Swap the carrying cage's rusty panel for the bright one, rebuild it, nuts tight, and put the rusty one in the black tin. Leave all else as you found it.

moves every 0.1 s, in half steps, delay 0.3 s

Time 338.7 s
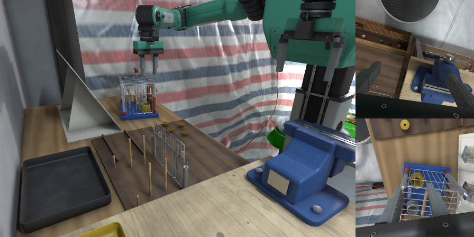C523 R470545478500600500415500448040e504491565 L578526390500600500559500420110e614482305

R459476553500520500500
R472496535500514500500
R488510519503508501500
R496510508
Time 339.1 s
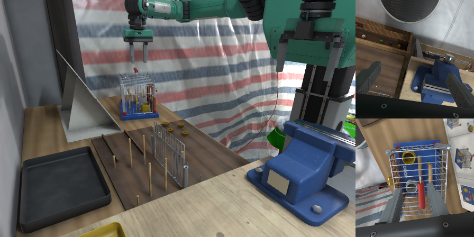C523 R458536493499600500406500466040e509482571 L578526390500600500559500420110e614482305

hold
hold
hold
hold
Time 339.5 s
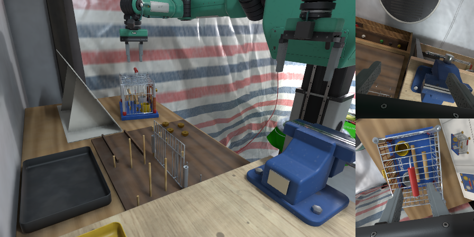C523 R453537498500600501404500473040e510480572 L578526390500600500559500420110e614482305

hold
R504496499
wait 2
R504498499
hold
R504502501
R504518501498502501500
R504536501
